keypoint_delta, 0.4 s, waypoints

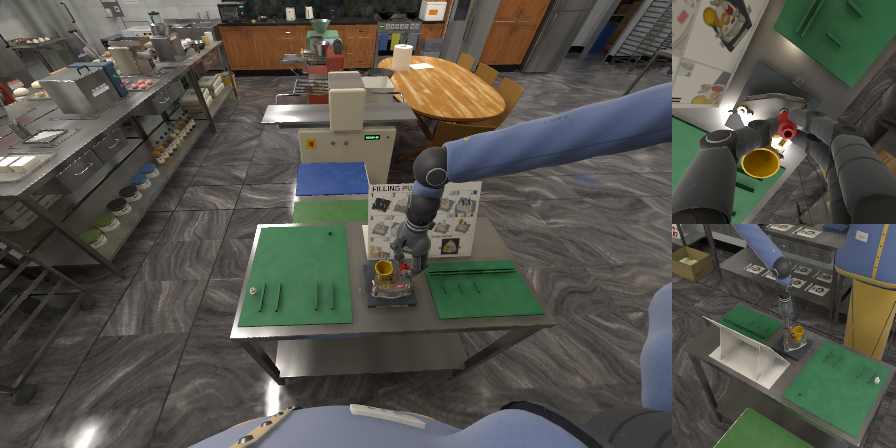R 221 664 434, 1 100 -5, 52 -5 -85, 10, tips 0 -16 176, 15 14 177, -15 19 178. Base. Camera 808, 0 73 68, 100 0 0

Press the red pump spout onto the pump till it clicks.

R501515500506500493495501510t500518492i500486494m500481492 B500500500
